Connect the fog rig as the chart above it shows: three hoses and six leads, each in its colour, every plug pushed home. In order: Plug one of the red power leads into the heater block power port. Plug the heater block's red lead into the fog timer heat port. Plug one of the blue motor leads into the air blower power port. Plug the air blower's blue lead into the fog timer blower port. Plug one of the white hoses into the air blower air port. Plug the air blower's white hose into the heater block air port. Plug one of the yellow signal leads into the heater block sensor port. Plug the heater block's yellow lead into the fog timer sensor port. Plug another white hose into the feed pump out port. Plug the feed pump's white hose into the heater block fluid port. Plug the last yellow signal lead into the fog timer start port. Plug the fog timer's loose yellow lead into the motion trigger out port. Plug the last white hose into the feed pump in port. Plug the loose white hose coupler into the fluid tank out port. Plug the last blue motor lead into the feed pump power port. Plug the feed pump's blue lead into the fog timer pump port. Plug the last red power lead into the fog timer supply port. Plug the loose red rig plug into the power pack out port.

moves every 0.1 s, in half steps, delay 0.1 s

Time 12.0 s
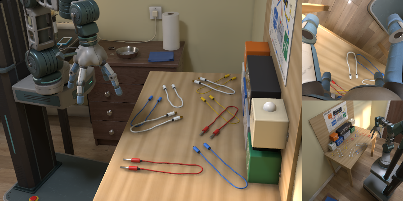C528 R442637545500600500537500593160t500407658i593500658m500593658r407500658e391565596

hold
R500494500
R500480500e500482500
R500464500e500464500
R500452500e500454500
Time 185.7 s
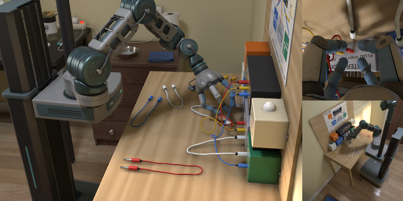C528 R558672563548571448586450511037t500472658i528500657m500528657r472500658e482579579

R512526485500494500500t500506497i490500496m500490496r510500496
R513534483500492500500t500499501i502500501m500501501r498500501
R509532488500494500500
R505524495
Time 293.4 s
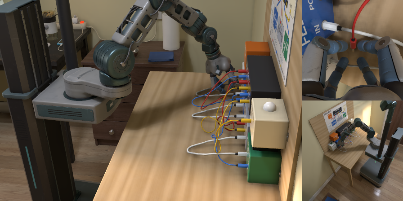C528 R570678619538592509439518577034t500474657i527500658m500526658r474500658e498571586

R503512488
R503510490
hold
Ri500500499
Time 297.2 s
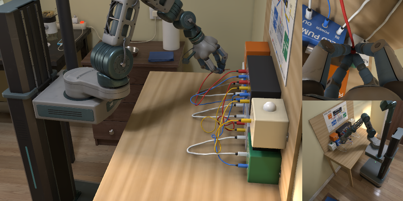C528 R561652614558581508527471592006t500484657i519500658m500509654r492500653e478557575

R496472493517544484500
R498470491515544483500
R503468490513544483500
R514466485511540482500
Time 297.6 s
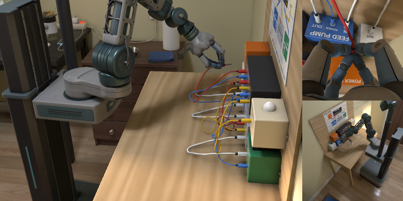C528 R561646612568573497550456575006t500484657i519500658m500509654r492500653e474555577

R527466484509534484500
R533472484505520491500
R534482488
R527490491
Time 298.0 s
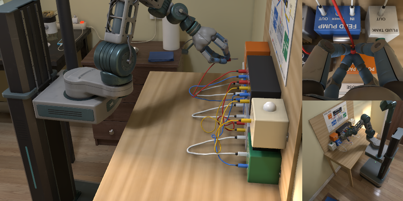C528 R566639608573567487559448561006t500484657i519500658m500509654r492500653e475556581

R516496496
R506498500501500498500
hold
hold
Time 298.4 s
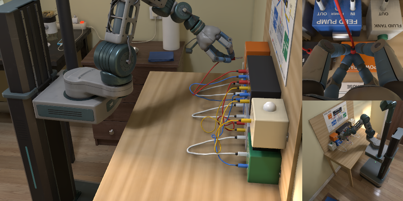C528 R569638607573567487559447561006t500484657i519500658m500509654r492500653e477556581

R502504501500500506500t500530480i456500465m500465470r534500471
R504506499501500511500t500532479i454500462m500463468r536500469
R509508498503500513500t500532478i453500461m500463467r536500468
R509506498503500513500
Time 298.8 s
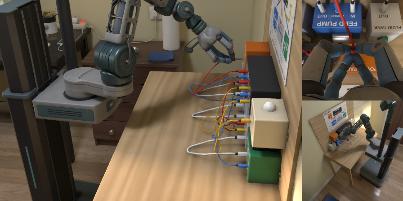C528 R570639607570570487562450560006t500484657i519500658m500509654r493500653e478556581

R506504500502500509500
hold
hold
hold
R502498499
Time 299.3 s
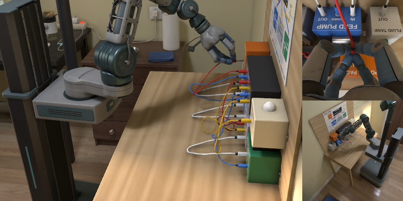C528 R571640607566574488564452560006t500484657i519500658m500509654r493500653e479557581

R505496497
R509496496
R516498496
R518500496
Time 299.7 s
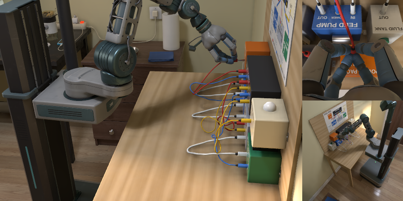C528 R572640607566574488564452560006t500484657i519500658m500509654r493500653e479557581

R516498496
R516498496
R520498495501500498500
R520500495500500492500
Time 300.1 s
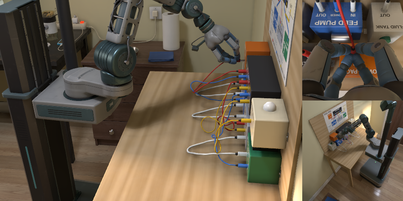C528 R575640606566574488564453560006t500484657i519500658m500509654r493500653e481557581

R518500494498500485500
R522498494497500481500e503510505
R529496491496502478500e504514507
R534496490497502479500
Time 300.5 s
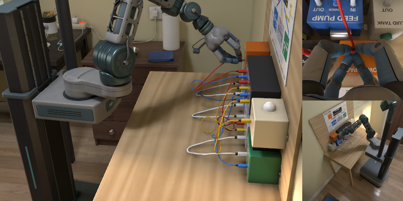C528 R577639606572568487560448561005t500485656i520500658m500509654r493500653e481558582

R527498493498500483500t500528481i452500460
R518498494499500489500
hold
hold
